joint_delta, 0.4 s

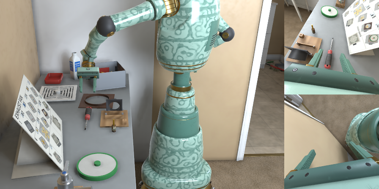R joints -49 1 -2 123 134 108 151, 12 -276 799, -29 -20 -94, -1 98 -21, 110. L joints 74 56 -115 88 101 -115 22, 331 505 922, -36 63 -69, 87 49 0, 56. Torso joints 450. Base. Camera -557 1741 1579, 39 -82 -41, -90 -43 2

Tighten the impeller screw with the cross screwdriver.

L420441512394440589451499 B500500500
